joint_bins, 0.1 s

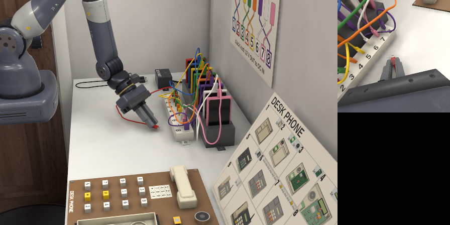R joints 8 55 117 39 -38 -6, 477 -144 827, 54 -46 -71, -66 -75 -1, 11. Torso joints 531. Base. Camera 312 -1496 1535, 14 88 -44, 99 -17 -1

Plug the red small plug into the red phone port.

132 111 137 119 137 126 1 128 128 128 128
